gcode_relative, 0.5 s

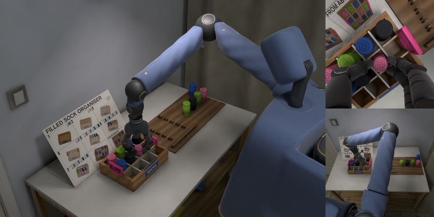R 695 123 877, 9 -9 -99, -49 -87 3, 35, tips 0 -30 176, 15 28 178, -15 27 178. Base. Camera -331 873 1960, 62 -55 -56, -66 -75 0

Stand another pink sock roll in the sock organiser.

G91 G1 X-1.3 Y-0.2 Z-3.4 A0.0 B0.0 C0.0 S42.2
M100 (thumb) 0.0 -6.8 0.9
M100 (index) 0.0 6.9 1.2
M100 (middle) 0.0 6.9 0.8
